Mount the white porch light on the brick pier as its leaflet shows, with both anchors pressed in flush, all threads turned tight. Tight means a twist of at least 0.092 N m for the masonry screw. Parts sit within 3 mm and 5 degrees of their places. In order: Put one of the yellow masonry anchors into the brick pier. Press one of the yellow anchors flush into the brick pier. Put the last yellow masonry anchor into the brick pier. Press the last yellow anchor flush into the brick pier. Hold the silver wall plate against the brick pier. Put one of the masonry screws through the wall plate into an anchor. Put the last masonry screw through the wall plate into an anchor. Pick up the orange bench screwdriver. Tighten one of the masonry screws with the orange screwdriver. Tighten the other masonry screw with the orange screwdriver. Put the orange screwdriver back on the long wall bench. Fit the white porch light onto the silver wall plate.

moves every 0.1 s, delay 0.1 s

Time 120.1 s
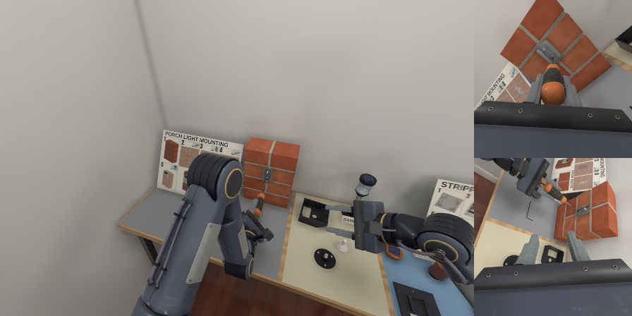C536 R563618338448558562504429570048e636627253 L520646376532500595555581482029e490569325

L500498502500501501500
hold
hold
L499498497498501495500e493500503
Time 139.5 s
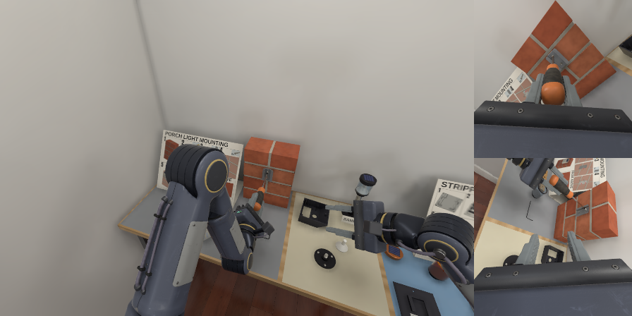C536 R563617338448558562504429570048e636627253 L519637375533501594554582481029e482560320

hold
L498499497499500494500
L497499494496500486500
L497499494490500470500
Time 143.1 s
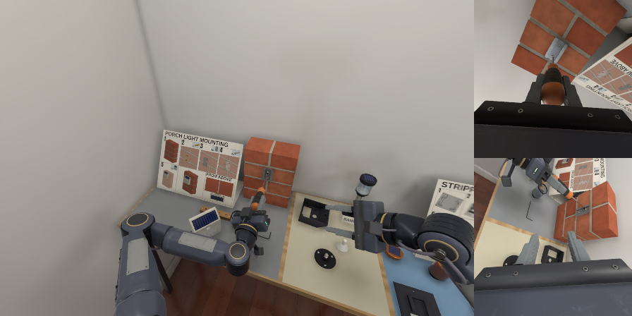C536 R563617338448558562504429570048e636627253 L520637375533500595409526531029e426628342

L500500502519500553500
L500499502518500553500
L500499502518500553500
L500499502518500553500
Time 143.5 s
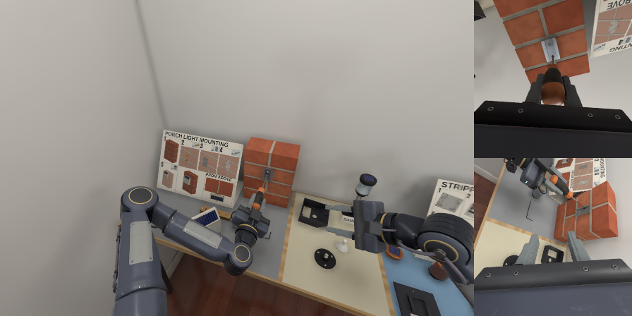C536 R563617338448558562504429570048e636627253 L520637375532500595420446527029e434604344

L500499502519500553500
L499499502519501554500
L499499502518500554500
L500499502519500554500
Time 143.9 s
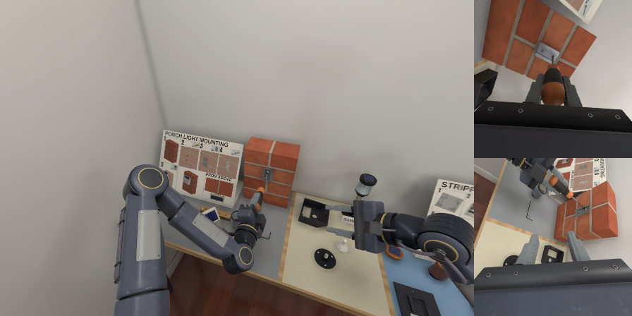C536 R563617338448558562504429570048e636627253 L520637375533500594484401506029e446585340

L499499502519500554500
L499499502519500554500
L500499502519500553500
L500499502519500553500
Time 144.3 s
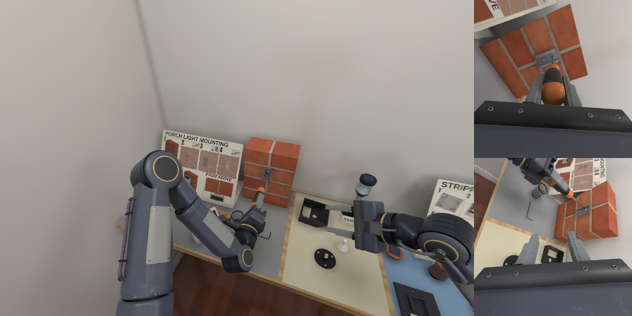C536 R563617338448558562504429570048e636627253 L520637375533500594558421480029e458573335

L499498502518500554500
L499498502519500554500
L499498502519500554500
L500498502519500553500
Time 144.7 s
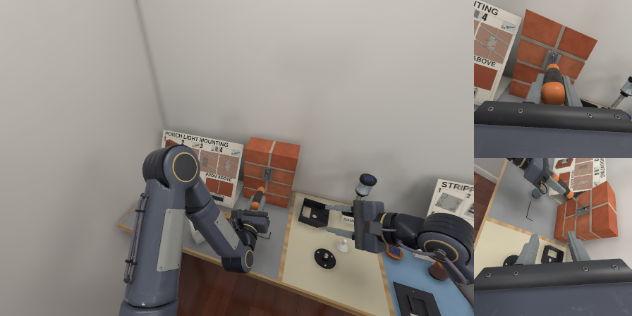C536 R563617338448558562504429570048e636627253 L520637375533500594594494467029e470565328

L500498502519500553500e524489485
L500498502519500554500
L500498502517500549500
L500498502511500531500
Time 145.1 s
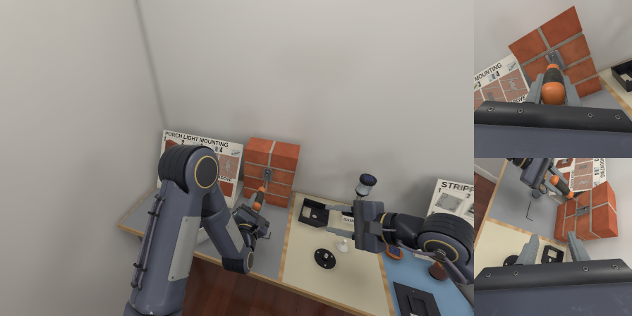C536 R563618338448558562504429570048e636627253 L520637375533500595568570476029e481561321

hold
L499499502
hold
hold
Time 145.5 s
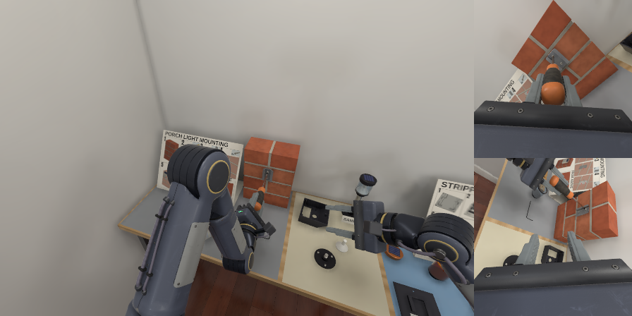C536 R563618338448558562504429570048e636627253 L520637375533500595554582481029e483561320

L498498498499500495500
L496498494496500487500
L496498494490500471500
L497499496485500456500
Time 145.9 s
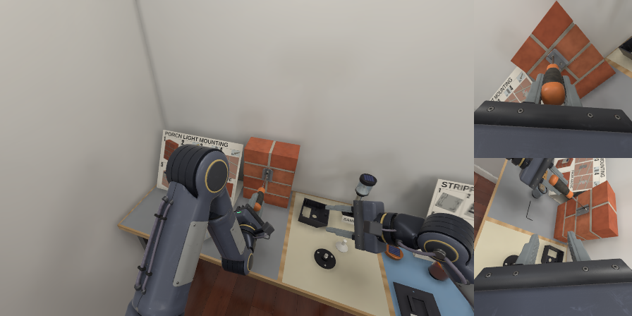C536 R563618338448558562504429570048e636627253 L519637373533500595566571477029e479561322

L499499499483500450500
L499499500482500448500
L499498500483500448500e472515517
L499499499483500447500
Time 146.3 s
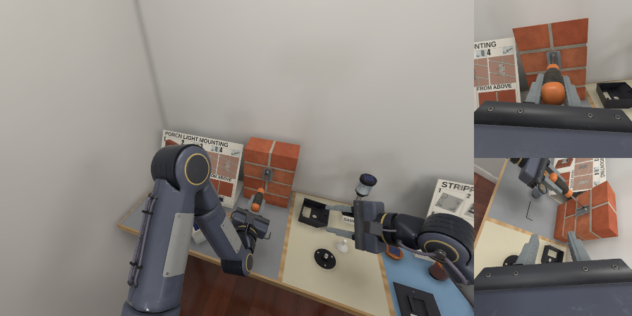C536 R563618338448558562504429570048e636627253 L519637373532501595595500468029e468566329

L499499499482500447500
L499499499483501448500
L499499499483500448500
L499500499482500449500
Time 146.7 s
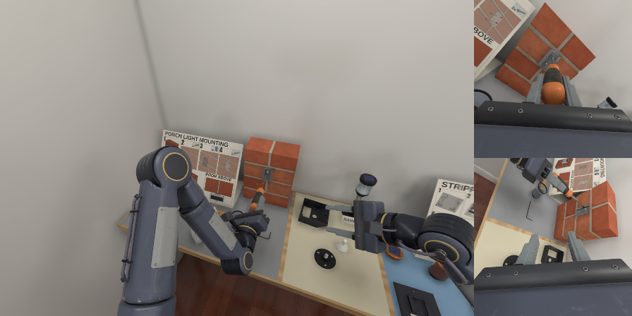C536 R563617338448558562504429570048e636627253 L519637373532500595563425479029e456574335

L500499499482500448500e470528514
L499499499483500447500
L499499500483500448500
L499499500482500447500
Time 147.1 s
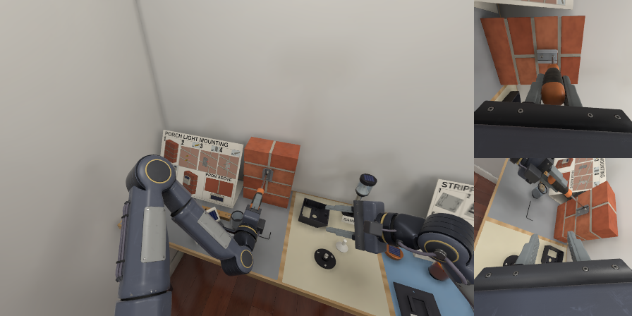C536 R563618338448558562504429570048e636627253 L519637373532501595490401504029e443588341

L499499499483500449500
L500499499483500449500
L500499499483500448500
L499500499483500448500
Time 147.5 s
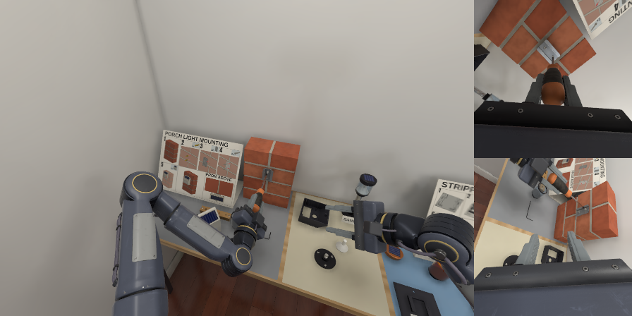C536 R563618338448558562504429570048e636627253 L519637373532501595424441527029e432606343

L499500499483500448500
L500499499483500448500
L500499499483500448500
L499499499483500449500
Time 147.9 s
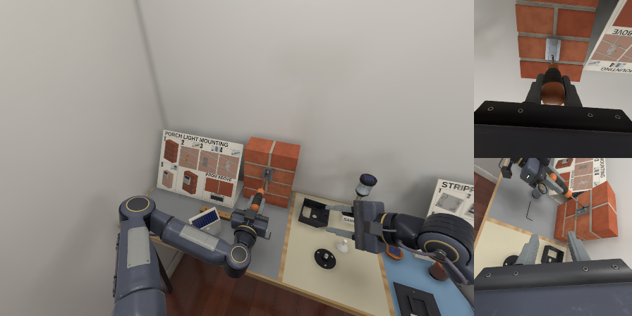C536 R563617338448558562504429570048e636627253 L519637373533500594408521532029e425632341

L499499500487500463500
L500499501492500477500
L502499504497500488500
L503499505500500497500
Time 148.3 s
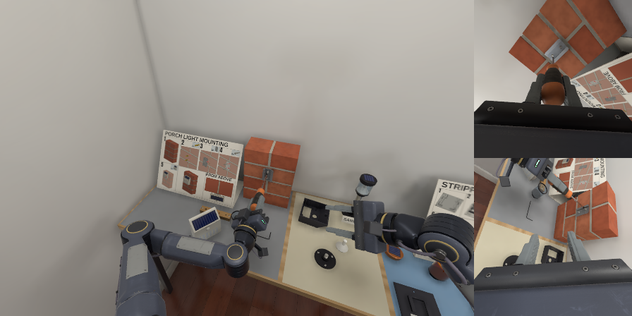C536 R563617338448558562504429570048e636627253 L519637374533501595430567524029e425646337

L502499503502500505500
L500499502504500510500
L500500502506500515500
L500499502508500520500
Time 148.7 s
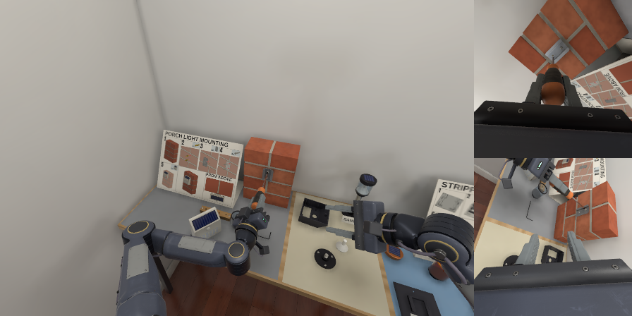C536 R563617338448558562504429570048e636627253 L520637375533500594424560526029e425641339

L501499502512500533500
L501499502516500546500e507444512
L500499502518500552500
L500500502519501553500
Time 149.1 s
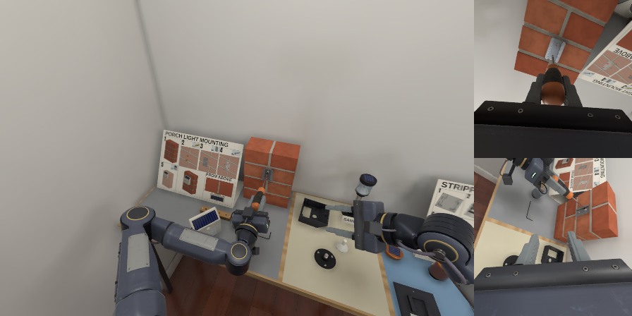C536 R563618338448558562504429570048e636628253 L520637375532501595406507532029e428622343

L500500502519501554500
L500499502518500553500
L500499502519500554500
L500499502519500554500
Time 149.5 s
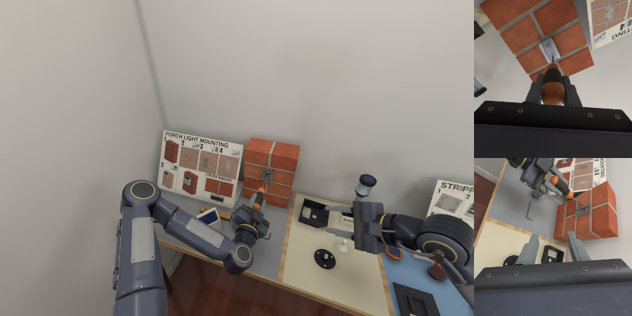C536 R563618338448558562504429570048e636628253 L520638375532500595432431523029e437599343

L500499502519500554500
L499499502518500553500
L499499502518500553500
L499499502519500555500
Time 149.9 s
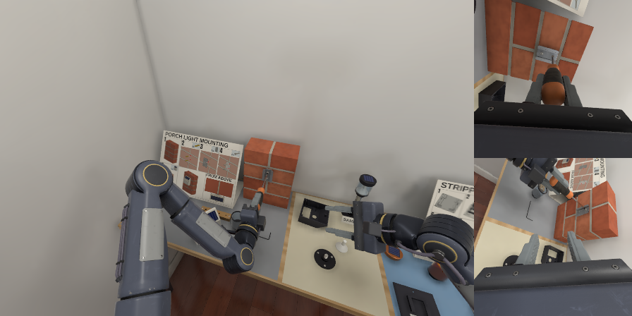C536 R563618338448558562504429570048e636628253 L520638375533500595503400499029e449582340

L499499502519500554500
L499499502518500553500
L500498502518500553500
L500498502519500554500
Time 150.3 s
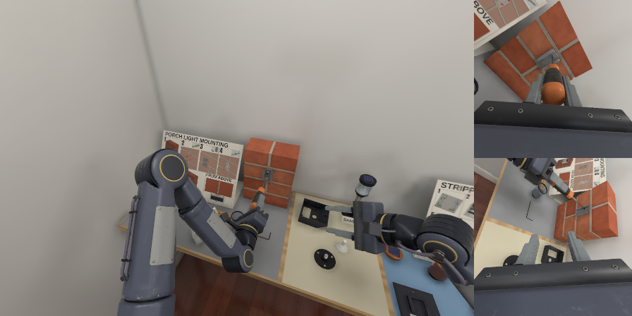C536 R563618338448558562504429570048e636628253 L520638375533500595572435475029e462571334

L499499502519500554500e524484483
L499499502519500553500
L499498502519500553500
L500498502518500554500
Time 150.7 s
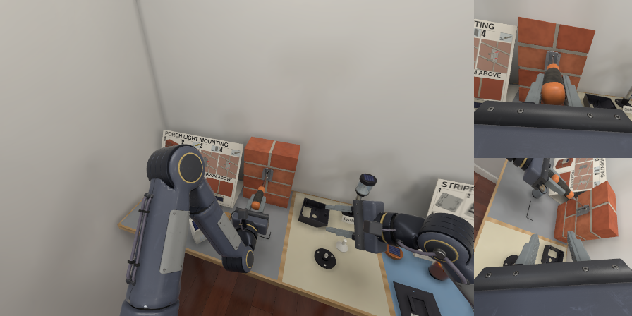C536 R563617338448558562504429570048e636627253 L520637375533500594594514468029e473564327

L500498502519500554500
L500498502517500549500
L500498502511500531500
hold
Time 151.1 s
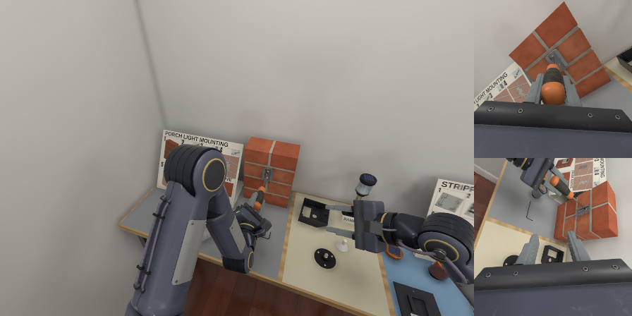C536 R563617338448558562504429570048e636627253 L520637375532500595558579480029e483560320

hold
L499498502
L499498501
L498498498499500495500
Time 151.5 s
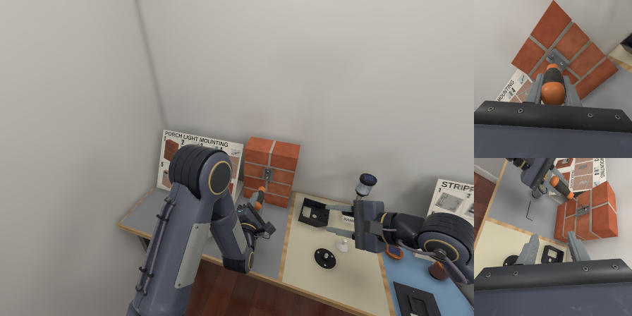C536 R563617338448558562504429570048e636627253 L520637375532500595554582481029e483560320

L496498494496500487500
L496498494490501471500
L498499496485500456500e475508517
L498499499483500450500
